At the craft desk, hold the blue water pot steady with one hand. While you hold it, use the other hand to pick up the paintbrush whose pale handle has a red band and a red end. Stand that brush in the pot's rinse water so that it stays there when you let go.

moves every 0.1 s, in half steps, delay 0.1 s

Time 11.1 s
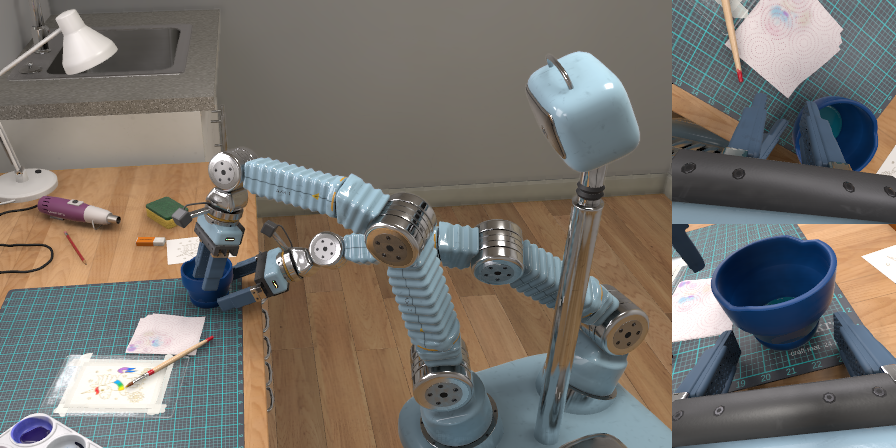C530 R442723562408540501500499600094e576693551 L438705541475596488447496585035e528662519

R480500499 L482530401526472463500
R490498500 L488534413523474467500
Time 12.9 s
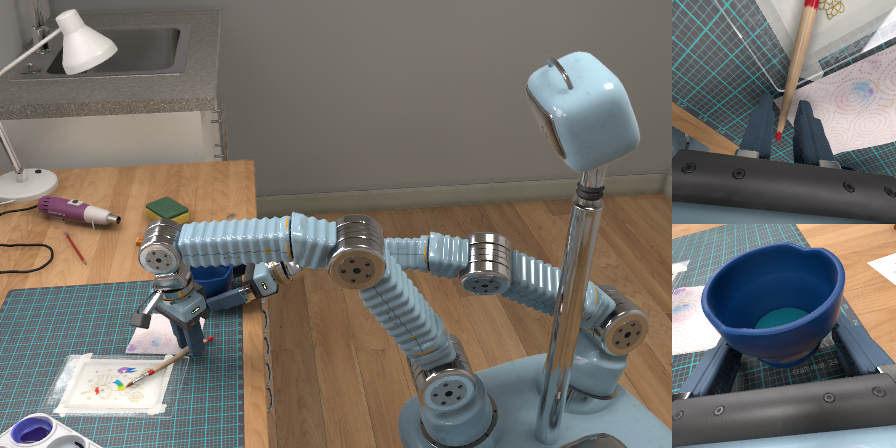C530 R438723562408539501500500600090e572700551 L434725520509599510426500567023e509670515

hold
hold
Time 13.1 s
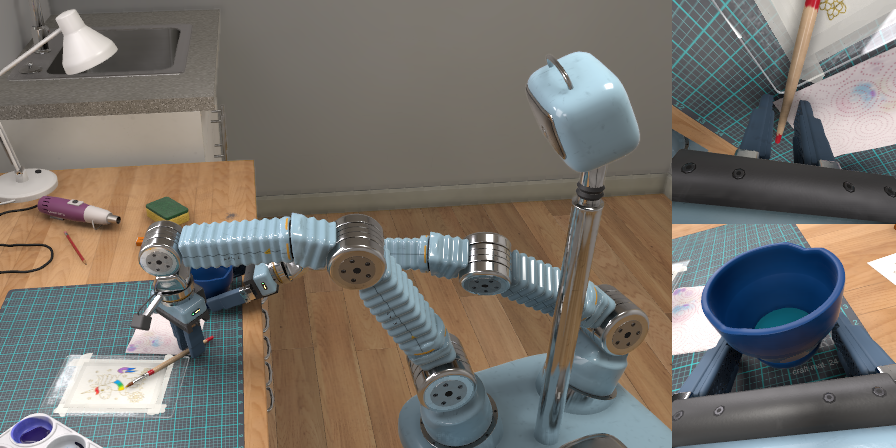C530 R438723562408539501500500600090e572700551 L434726520509599510426500567023e509670515

L502496498500500500476
hold
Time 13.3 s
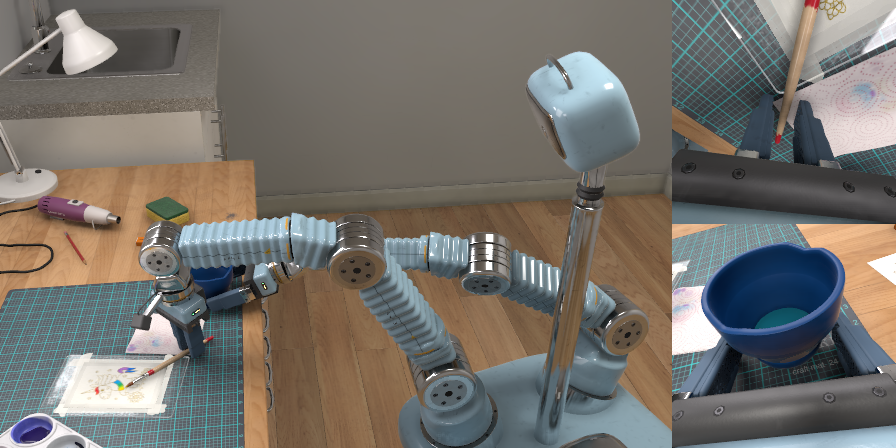C530 R438723562408539501500500600090e572700551 L434726520509599510426500567023e509670515

hold
hold
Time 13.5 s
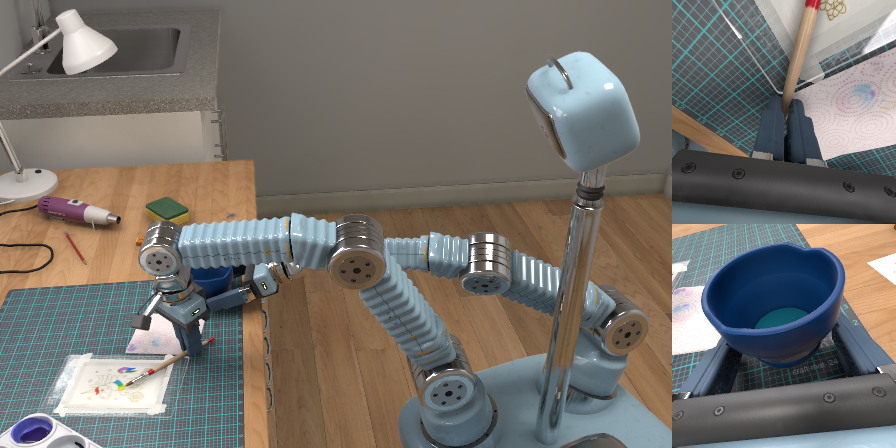C530 R438723562408539501500500600090e572700551 L434726520509599510426500567008e509670515

L502498500
hold
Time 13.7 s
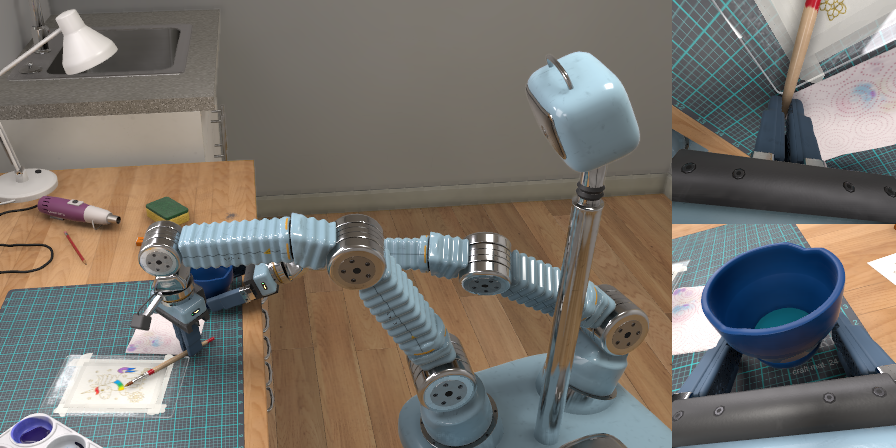C530 R438723562408539501500500600090e572700551 L434726520509599510426500567008e509670515

hold
L504480504
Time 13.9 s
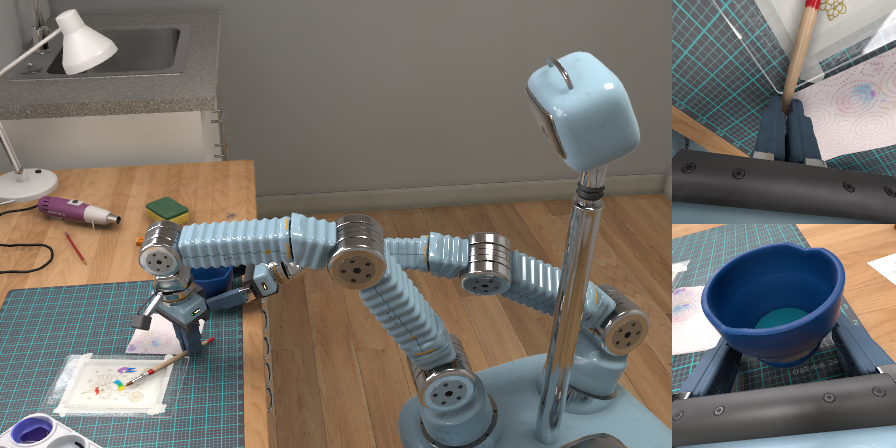C530 R438723562408539501500500600090e572700551 L434726520509599510426500567008e509670515

L504462510502498498500
L507438528506494496500
